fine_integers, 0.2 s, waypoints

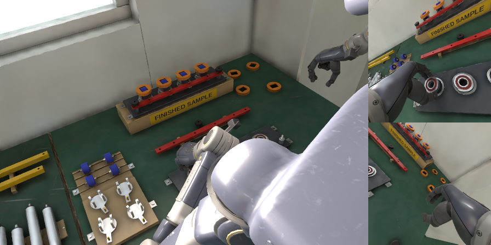R 419 -400 152, 0 0 -100, 97 24 0, 35, tips 15 22 124, 23 72 126, 6 72 125, -10 40 66, -22 39 59. L 416 114 49, 3 -9 -100, -95 -32 0, 39, tips 15 -20 124, 24 -75 125, 6 -74 125, -10 -43 56, -22 -42 51. Base. Camera -83 385 760, 66 -33 -68, -51 -86 -8
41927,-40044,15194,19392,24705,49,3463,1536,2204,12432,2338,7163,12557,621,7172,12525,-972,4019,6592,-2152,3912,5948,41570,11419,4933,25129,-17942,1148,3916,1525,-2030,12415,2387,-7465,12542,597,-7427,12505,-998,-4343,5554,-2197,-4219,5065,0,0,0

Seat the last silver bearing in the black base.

41924,-40038,15200,19392,24705,49,3435,1527,2228,12430,2331,7201,12567,623,7154,12520,-973,4019,6599,-2135,3914,5957,41483,11367,3893,25074,-18075,1246,2444,1612,-4143,11907,2262,-6353,12332,584,-6294,12196,-1010,-4370,5536,-2161,-4218,5065,12,6,1
